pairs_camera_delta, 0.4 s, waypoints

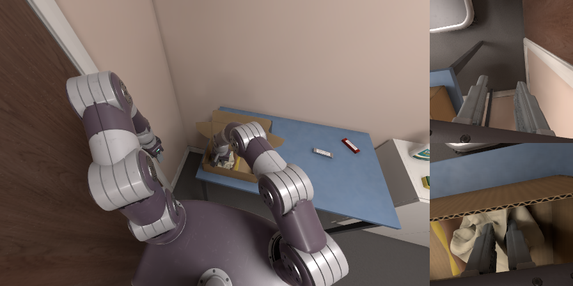R 31 110 922, 0 57 82, -97 -20 15, 19. L -273 67 771, 0 56 83, -83 -46 31, 37. Base. Camera 1676, 0 -57 -82

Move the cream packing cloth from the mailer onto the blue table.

R: position x=+0 y=+0 z=+0 rotation rx=-0.1 ry=+0.1 rz=-0.1 grip=-11 | base forward=+0 left=+0 turn_left=+0.0
